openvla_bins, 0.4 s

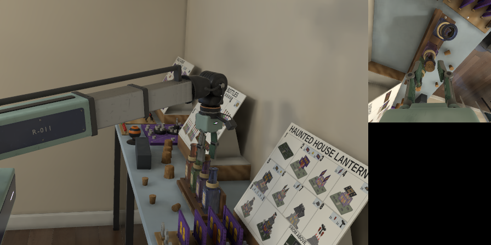R 72 102 1443, -6 97 25, -74 13 -66, 37. Base. Camera 1429, 5 -97 -25

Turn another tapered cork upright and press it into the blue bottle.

128 128 128 128 128 128 99 128 128 128
